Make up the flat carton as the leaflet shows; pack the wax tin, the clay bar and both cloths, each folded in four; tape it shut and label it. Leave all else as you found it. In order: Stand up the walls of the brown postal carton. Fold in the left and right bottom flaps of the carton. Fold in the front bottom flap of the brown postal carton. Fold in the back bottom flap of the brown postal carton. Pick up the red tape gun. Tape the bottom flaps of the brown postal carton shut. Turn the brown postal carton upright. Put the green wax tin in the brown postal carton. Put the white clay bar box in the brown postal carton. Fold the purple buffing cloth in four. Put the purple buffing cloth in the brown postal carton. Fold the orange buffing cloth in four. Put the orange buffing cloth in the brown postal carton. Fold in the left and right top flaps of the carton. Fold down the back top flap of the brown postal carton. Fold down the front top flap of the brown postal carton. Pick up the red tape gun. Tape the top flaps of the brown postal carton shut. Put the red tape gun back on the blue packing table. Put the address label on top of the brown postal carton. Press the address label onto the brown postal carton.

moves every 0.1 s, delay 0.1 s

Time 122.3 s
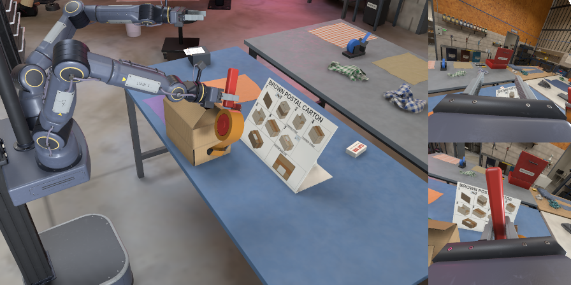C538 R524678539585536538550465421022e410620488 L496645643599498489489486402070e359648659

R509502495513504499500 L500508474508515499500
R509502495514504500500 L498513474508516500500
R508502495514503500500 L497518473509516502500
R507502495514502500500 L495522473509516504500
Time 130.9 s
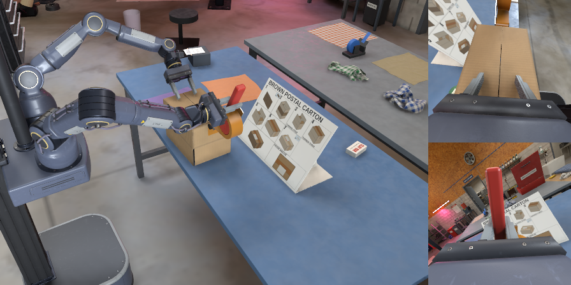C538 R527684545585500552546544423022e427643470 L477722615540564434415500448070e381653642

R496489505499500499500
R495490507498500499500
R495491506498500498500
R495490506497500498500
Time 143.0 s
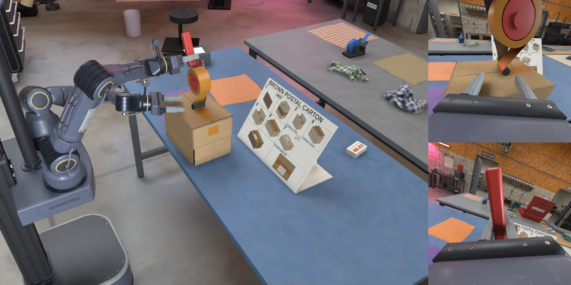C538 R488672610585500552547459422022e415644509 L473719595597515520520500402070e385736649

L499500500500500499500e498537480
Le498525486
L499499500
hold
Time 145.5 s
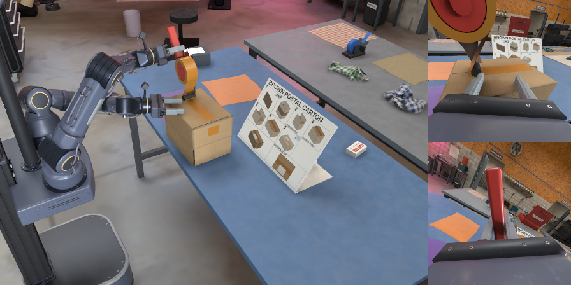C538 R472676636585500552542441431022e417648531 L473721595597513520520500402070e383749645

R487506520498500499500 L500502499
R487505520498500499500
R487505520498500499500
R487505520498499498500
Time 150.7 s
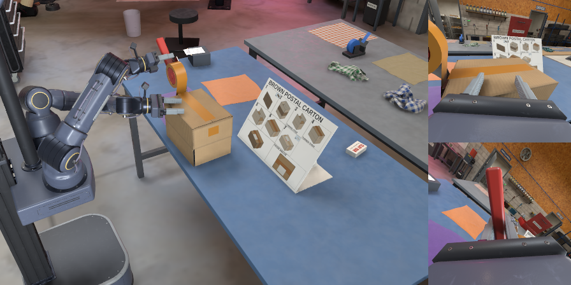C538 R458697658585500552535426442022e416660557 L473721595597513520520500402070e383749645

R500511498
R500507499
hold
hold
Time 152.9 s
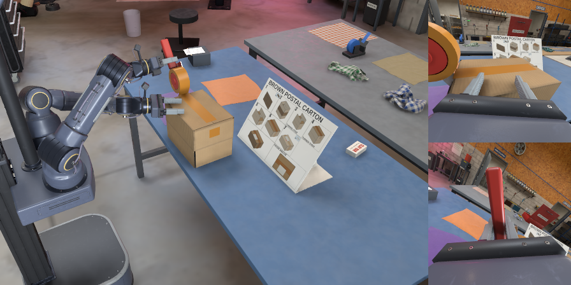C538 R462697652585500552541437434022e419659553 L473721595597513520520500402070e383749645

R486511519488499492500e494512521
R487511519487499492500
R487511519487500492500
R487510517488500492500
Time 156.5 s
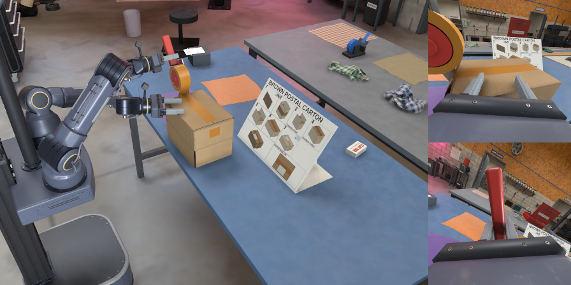C538 R465690647585500552544445429022e420656546 L473721595597512520520500402070e383741649

R502495495
R502496496499500499500
R501496497
hold
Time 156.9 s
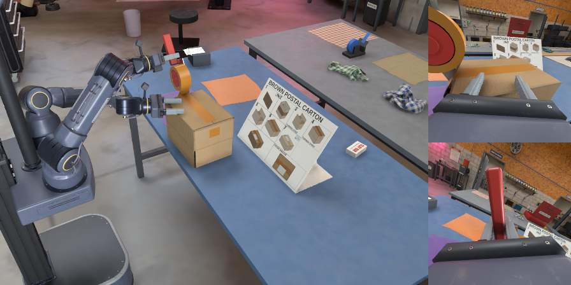C538 R465689646585500552545448427022e420655545 L473721595597512520520500402070e383741649

R500498498
hold
R499499499
R494502507494500496500
R489505517491500494500
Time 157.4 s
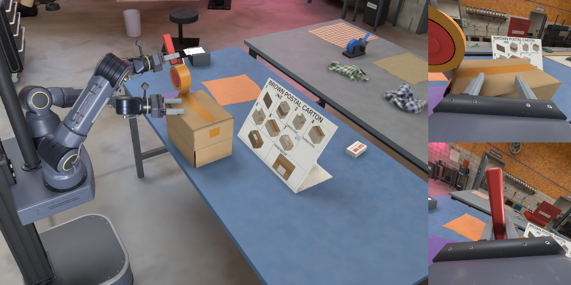C538 R465689646585500552544448427022e420655545 L473721595597512520520500402070e383741649

R485507522489500493500e495511523
R485508522489500493500e495511522
R486508521489500493500
R486508521489500493500
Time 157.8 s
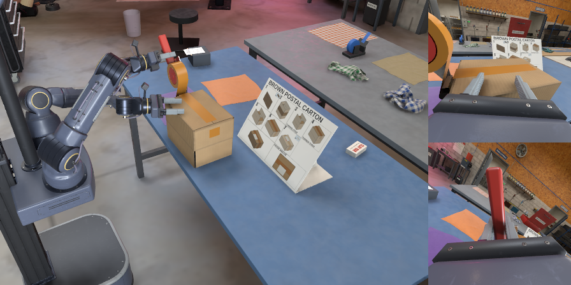C538 R460692655585500552539433436022e418658553 L473721595597512520520500402070e383741649

R486508520489500493500
R487508518489500494500
R491504512493499496500
hold
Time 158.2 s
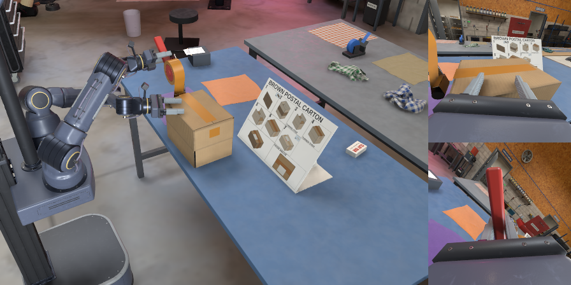C538 R455696663585500552533422447022e413662562 L473721595597512520520500402070e383741649

R500498499499500499500
hold
hold
R502481494503500502500
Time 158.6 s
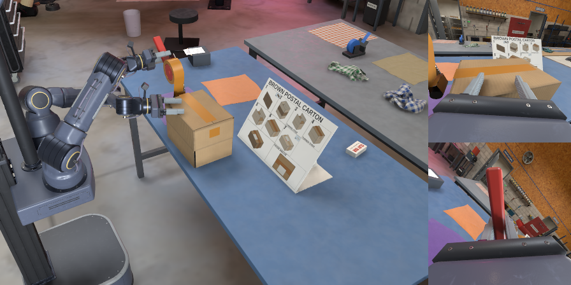C538 R455696664585500552532421448022e413663563 L473721595597512520520500402070e383741649

R505464489507500504500
R507452486509500505500
R507456487509500505500
R509457485509500505500
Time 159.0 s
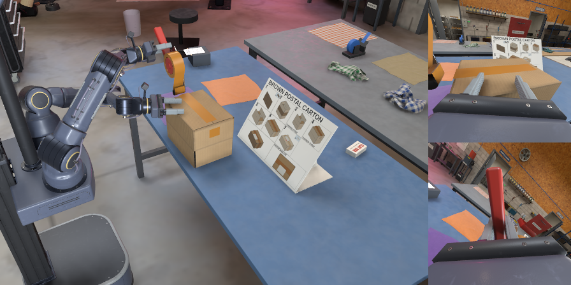C538 R457683660585500552537429440022e413658557 L473721595597512520520500402070e383741649

R510463481509500505500e506488475
R515471474508500505500
R519479468508500505500
R522486462508500504500
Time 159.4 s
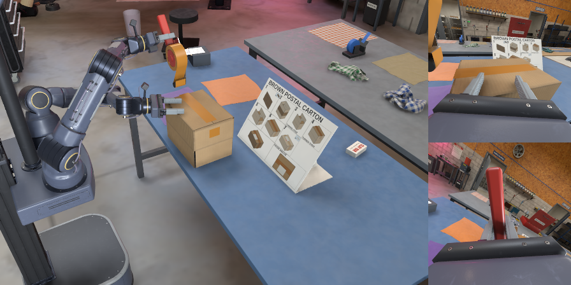C538 R462669652585500552543441431022e415652546 L473721595597512520520500402070e383741649

R523490460508500504500
R525492458508500505500
R525493458508501505500
R525493458508501505500
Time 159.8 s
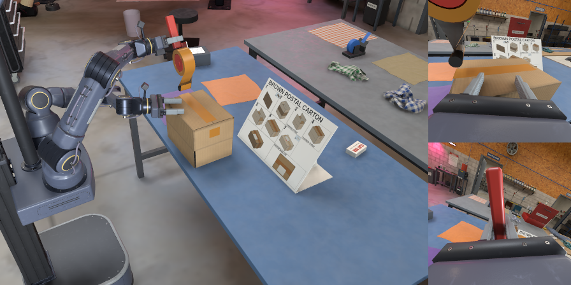C538 R472665635585500552547454424022e416647531 L473721595597512520520500402070e383741649

R524493459508500505500
R524492459508500505500e497496464
R524492459508500505500
R524492459508500505500
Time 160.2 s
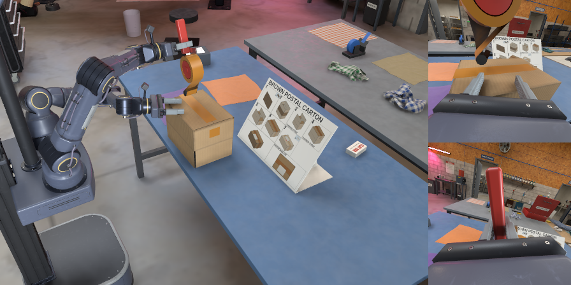C538 R482663618585500552550468419022e415644515 L473721595597512520520500402070e383741649

R524492459508501504500
R524494459508501504500
R525495459508500505500
R526498457508500505500
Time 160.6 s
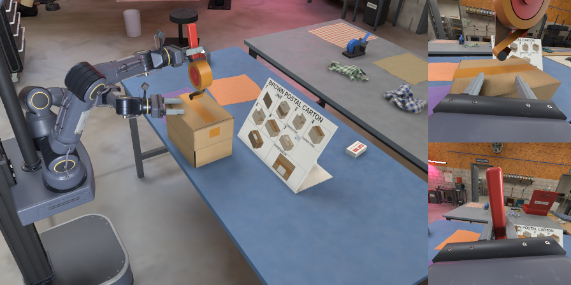C538 R493661601585500552551482416022e411643503 L473721595597512520520500402070e383741649

R525501457508500505500
R525504456508501505500
R525504457508501505500
R526504456509500505500
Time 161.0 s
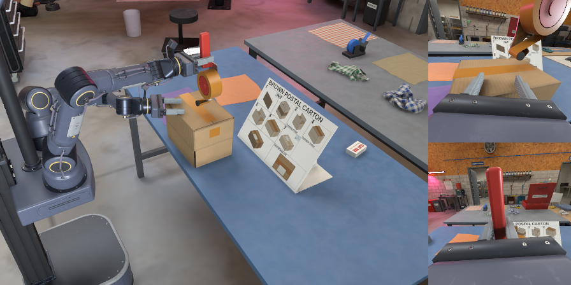C538 R504662583585500552552497415022e407642494 L473721595597512520520500402070e383741649

R526504456509500505500e503507479
R526505456509500505500
R526505456509500506500
R526505457509500505500
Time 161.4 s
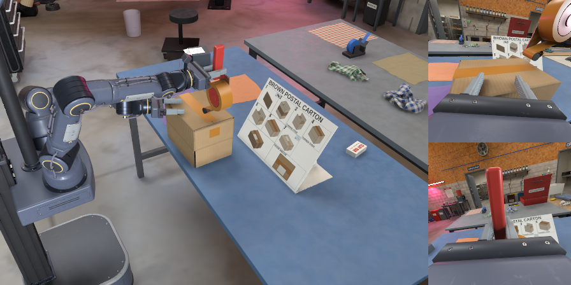C538 R515664565585500552552512415022e407644486 L473721595597512520520500402070e383741649

R525505457508500505500
R524507459508501505500
R520509465508501504500
R513514476506500503500
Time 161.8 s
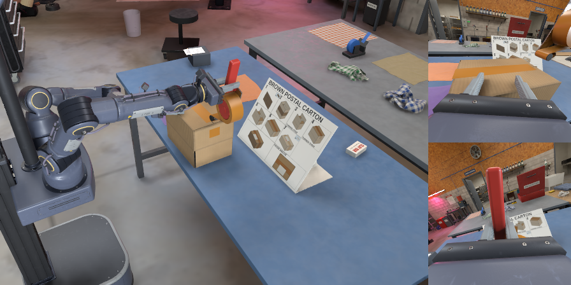C538 R525668548585501552550526417022e412653474 L473721595597512520520500402070e383741649

R508519484504500502500
R503524493503500501500
R500527498503500501500
R499528500503500502500
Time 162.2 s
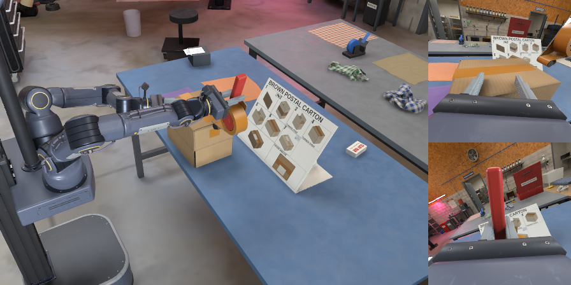C538 R529677542585500552549533419022e416662466 L473721595597512520520500402070e383741649

R499526499502500502500e511520489
R498524500502500501500e510520490
R498522500502499501500e509517493
R497515503e506509498
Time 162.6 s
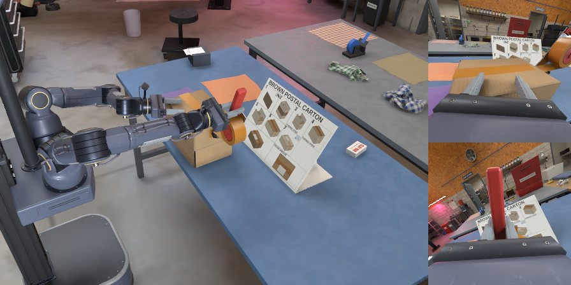C538 R529688542586500552548536420022e421669462 L473721594597512520520500402070e383741649

R496510504501500501500e504504500
R495504506
R495501507
R495499506
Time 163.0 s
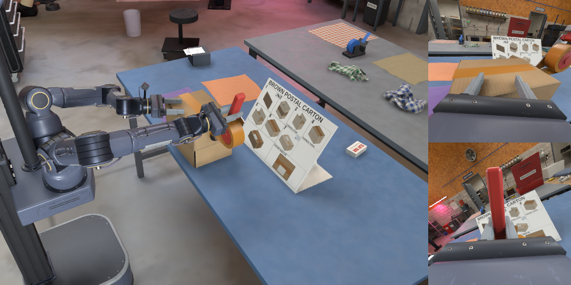C538 R528692543585500552548538421022e422672461 L473721595597512520520500402070e383741649

R495499506
R496499504
hold
hold
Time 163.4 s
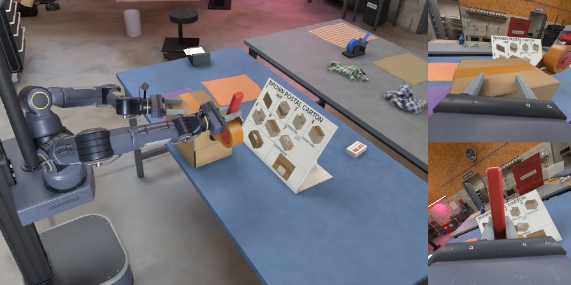C538 R527693545586500552548537420022e422670463 L473721595597512520520500402070e383741649

R498494502
R497489503500500500500
R497486503
R497486502
R498487502501499500500
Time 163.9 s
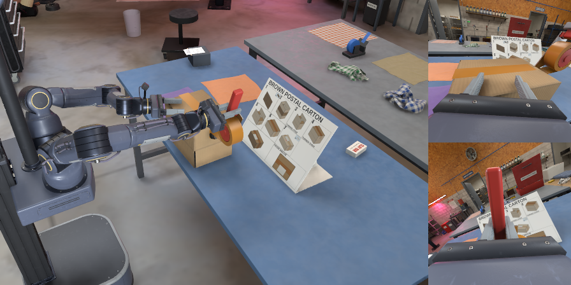C538 R527690545586500552548535420022e421667464 L473721595597512520520500402070e383741649

R498487502
R498487502501500500500
R498487502
R497487502500500500500
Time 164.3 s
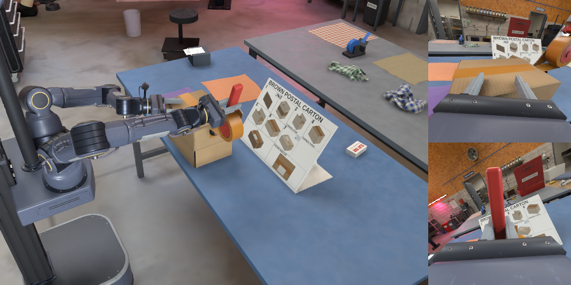C538 R526685546585500552549534420022e420665465 L473721595597512520520500402070e383741649

R497487502
R498489502
R498493502501500500500
R498494502500500500500
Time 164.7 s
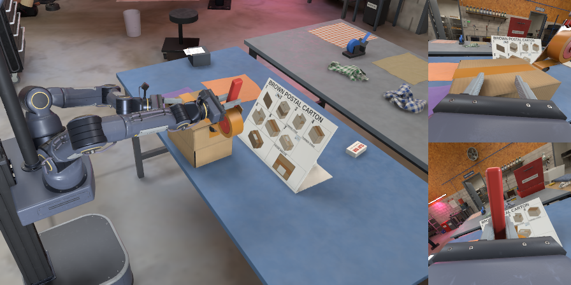C538 R526681546585500552549533419022e418662467 L473721595597512520520500402070e383741649

R497494503
R497494502
R498495502
R498495502500500500500
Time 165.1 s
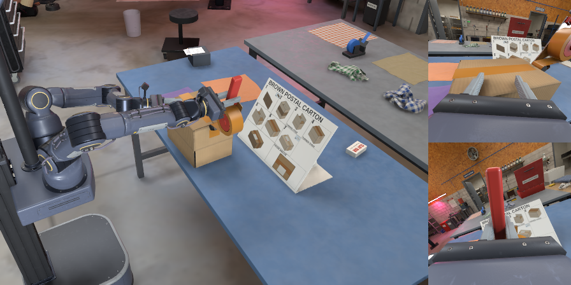C538 R526679547585500552549532419022e417661468 L473721595597512520520500402070e383741649

R497495503500500499500
R497495502
R497495502499500499500
R498495502
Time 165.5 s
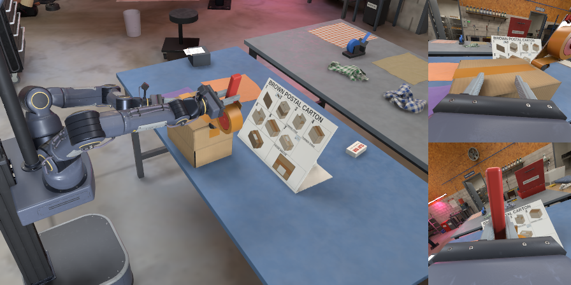C538 R525678548585500552549532419022e417660468 L473721595597512520520500402070e383741649

R497495502
R497496503
R496496504499500499500
R497497504
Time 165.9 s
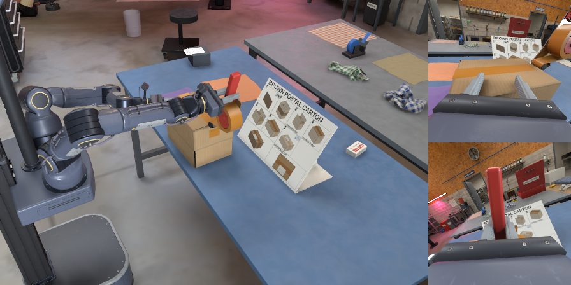C538 R525677549585500552550531419022e416658469 L473721595597512520520500402070e383741649

R497497504499500499500
R496497503499500499500
R496496504499500499500
R496497504499500499500
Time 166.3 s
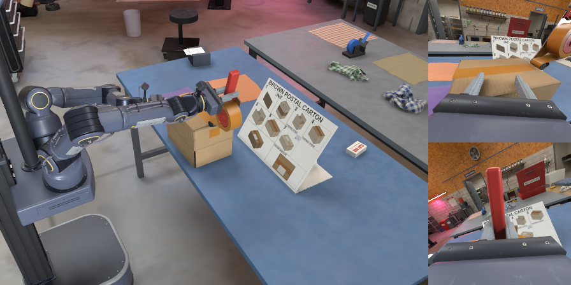C538 R524676550585500552550529418022e415657471 L473721595597512520520500402070e383741649

R496497504499500499500
R495497505498500499500
R495497507498500499500
R494497508498500499500
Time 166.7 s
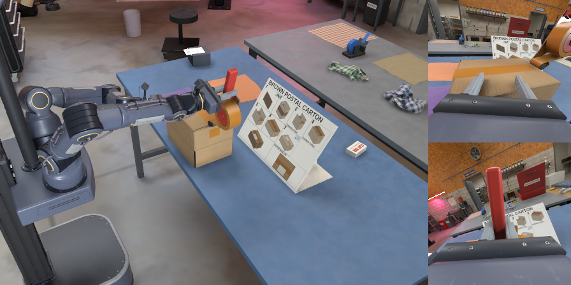C538 R523675552585500552550527418022e415656472 L473721595597512520520500402070e383741649

R494497509498500499500
R494498508497500499500
R494498507497500498500
R494498507497500498500
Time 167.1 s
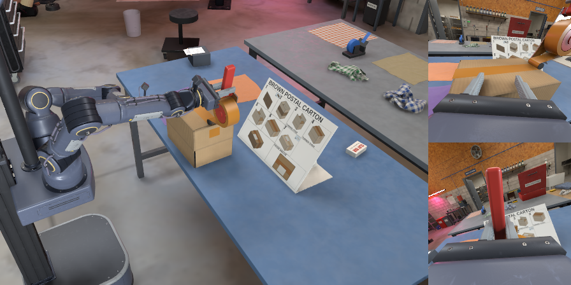C538 R521674555585500552550524417022e414653475 L473721595597512520520500402070e383741649

R494499507497500498500
R494498508496500498500
R494498509496500498500
R490499515494499497500
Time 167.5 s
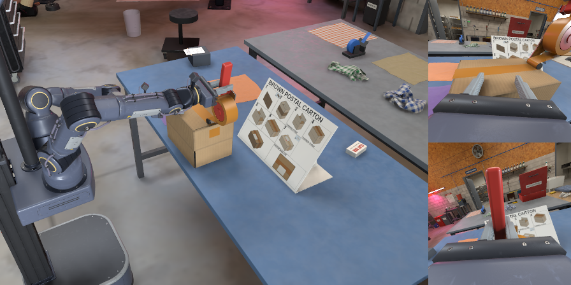C538 R519674558586500552551520416022e413651478 L473721595597512520520500402070e383741649

R487499520493500496500
R484500523492500495500
R484501524491500495500
R484502524491500495500
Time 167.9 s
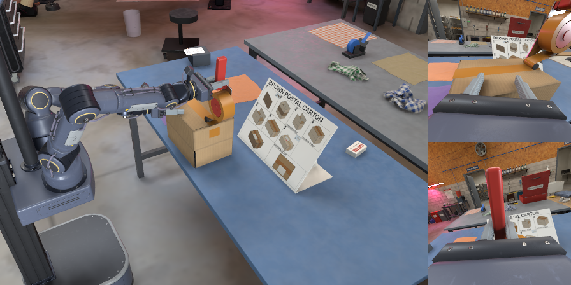C538 R515672565585499552552511415022e411648483 L473721595597512520520500402070e383741649

R484504524491500496500
R484505525491499496500
R484505525491499496500
R484506524491500496500
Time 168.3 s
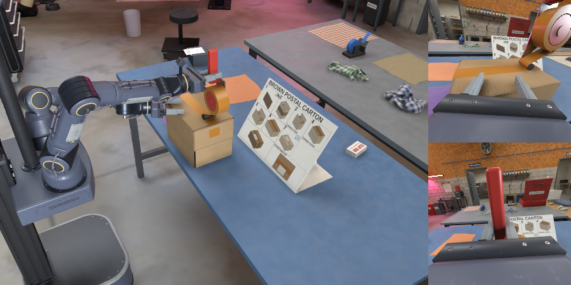C538 R509671574585499552552498415022e410645488 L473721595597512520520500402070e383741649

R484507525492500496500
R484507525492499497500
R484507525493499497500
R484506525493500497500e509502511
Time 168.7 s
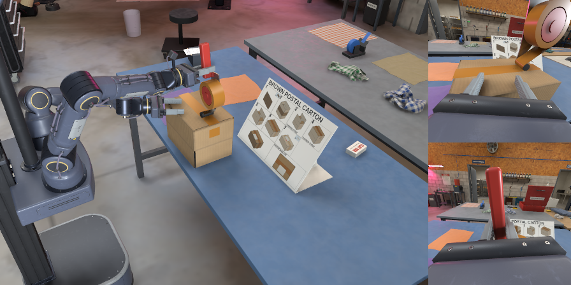C538 R503670584585499552551484416022e411644493 L473721595597512520520500402070e383741649

R484506526494500498500
R485505525494500498500
R484504525494499497500
R484504524495499498500
